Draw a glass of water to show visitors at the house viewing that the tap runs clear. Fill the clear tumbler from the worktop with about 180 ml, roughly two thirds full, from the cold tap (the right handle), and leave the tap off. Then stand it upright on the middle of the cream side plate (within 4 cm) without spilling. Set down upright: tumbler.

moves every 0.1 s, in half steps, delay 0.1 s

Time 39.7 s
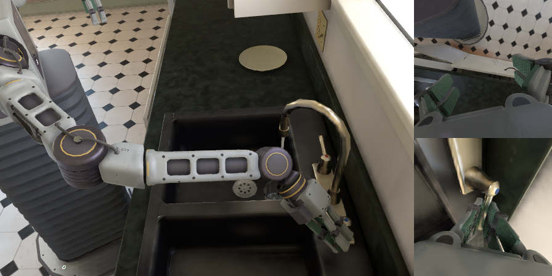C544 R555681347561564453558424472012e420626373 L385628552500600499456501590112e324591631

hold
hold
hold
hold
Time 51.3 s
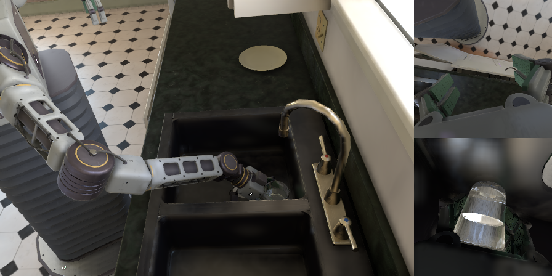C544 R533732411572570493509500600075e416638374 L385628552500600499456501590112e325591631

R499448501
R496454501
R497466500
R499480501
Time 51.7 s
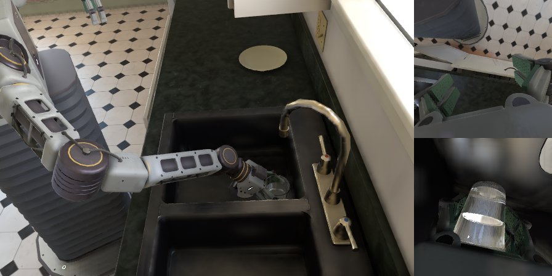C544 R533724411572569494509500600075e415634371 L385628552500600499456501590112e324591631

hold
hold
hold
R496484501
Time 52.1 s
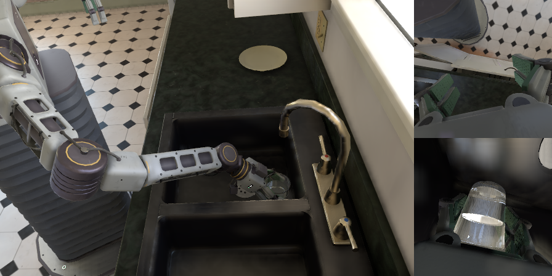C544 R534722412572569494509500600075e415633371 L385628552500600499456501590112e325591631

R496472501
R496454504
R492438514
R486422528499496499500
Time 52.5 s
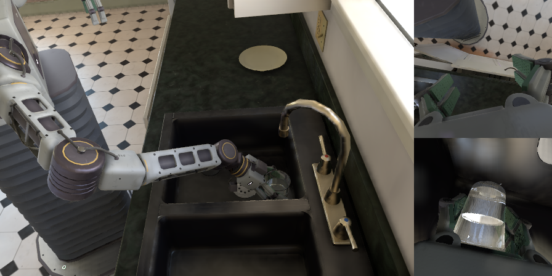C544 R533717412572569494509500600075e415631369 L385628552500600499456501590112e324591631

R480414542499492499500
R475414557500492500500
R472416568501490499500
R470420572500490497500
